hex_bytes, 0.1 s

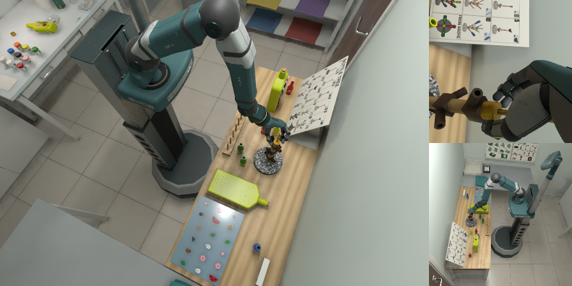R 216 905 400, 15 84 -53, 95 3 31, 33, tips 15 23 124, 22 70 125, 4 70 126. Base. Camera 1163, -5 91 40, 100 6 0

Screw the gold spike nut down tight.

80C8017FD7966F67A5A67800800800800800800800800800800800800
